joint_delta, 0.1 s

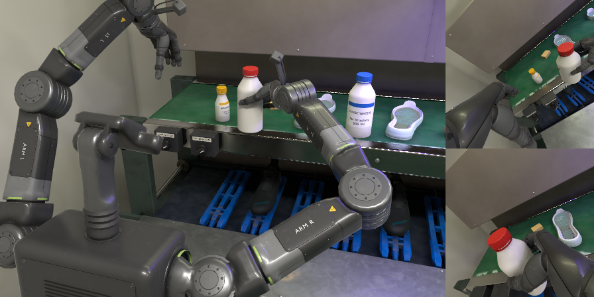R joints 134 52 -97 91 -74 40 -98, 602 -144 429, 21 89 -41, 97 -23 0, 63, tips 14 8 124, 21 85 125, 4 86 125, -13 85 122, -27 82 109. L joints 155 7 -95 45 -74 101 -141, 502 53 530, 0 0 -100, -100 0 0, 96, tips 15 12 123, 21 -106 124, 4 -106 125, -13 -107 122, -28 -104 102. Torso joints 189. Camera -506 -449 854, 84 30 -45, 32 -95 -4

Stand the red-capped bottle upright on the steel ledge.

R504567505617496494515485t502533494i500482498m500490499r501496500l500501500
